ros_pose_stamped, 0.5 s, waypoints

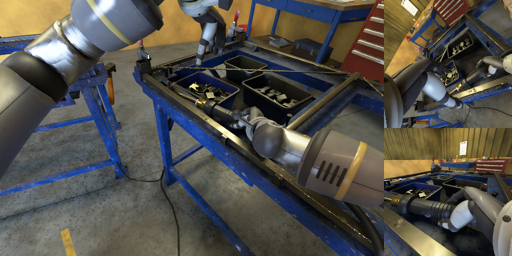R 791 95 142, 34 64 -69, 94 -27 21, 25, tips 13 15 104, 17 55 106, 3 49 106, -10 45 102, -24 72 93. L 734 179 349, -1 7 -100, -98 19 3, 74, tips 13 4 104, 18 -83 105, 3 -83 105, -11 -83 102, -23 -83 88. Camera 315 35 521, 68 31 -67, 41 -91 0
right_pose: {position: {x: 0.7909, y: 0.0948, z: 0.1421}, orientation: {x: -0.710, y: -0.584, z: -0.365, w: 0.150}}
right_gripper: {position: 0.0248}
right_thumb: {thumb_x: 0.0129, thumb_y: 0.0145, thumb_z: 0.1041}
right_index: {index_x: 0.0168, index_y: 0.0547, index_z: 0.1060}
right_middle: {middle_x: 0.0029, middle_y: 0.0492, middle_z: 0.1055}
right_ring: {ring_x: -0.0102, ring_y: 0.0450, ring_z: 0.1023}
right_little: {little_x: -0.0236, little_y: 0.0718, little_z: 0.0927}
left_pose: {position: {x: 0.7339, y: 0.1788, z: 0.3489}, orientation: {x: -0.634, y: 0.772, z: 0.030, w: 0.017}}
left_gripper: {position: 0.0743}
left_thumb: {thumb_x: 0.0128, thumb_y: 0.0042, thumb_z: 0.1043}
left_index: {index_x: 0.0180, index_y: -0.0825, index_z: 0.1048}
left_middle: {middle_x: 0.0030, middle_y: -0.0829, middle_z: 0.1049}
left_ring: {ring_x: -0.0107, ring_y: -0.0830, ring_z: 0.1022}
left_little: {little_x: -0.0230, little_y: -0.0832, little_z: 0.0882}

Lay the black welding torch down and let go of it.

right_pose: {position: {x: 0.7913, y: 0.0946, z: 0.1397}, orientation: {x: -0.708, y: -0.583, z: -0.368, w: 0.153}}
right_gripper: {position: 0.0259}
right_thumb: {thumb_x: 0.0124, thumb_y: 0.0133, thumb_z: 0.1042}
right_index: {index_x: 0.0165, index_y: 0.0559, index_z: 0.1061}
right_middle: {middle_x: 0.0031, middle_y: 0.0504, middle_z: 0.1059}
right_ring: {ring_x: -0.0103, ring_y: 0.0455, ring_z: 0.1023}
right_little: {little_x: -0.0236, little_y: 0.0730, little_z: 0.0921}
left_pose: {position: {x: 0.7331, y: 0.1791, z: 0.3494}, orientation: {x: -0.634, y: 0.773, z: 0.031, w: 0.015}}
left_gripper: {position: 0.0757}
left_thumb: {thumb_x: 0.0128, thumb_y: 0.0035, thumb_z: 0.1044}
left_index: {index_x: 0.0181, index_y: -0.0826, index_z: 0.1048}
left_middle: {middle_x: 0.0031, middle_y: -0.0837, middle_z: 0.1053}
left_ring: {ring_x: -0.0107, ring_y: -0.0829, ring_z: 0.1022}
left_little: {little_x: -0.0238, little_y: -0.0825, little_z: 0.0882}
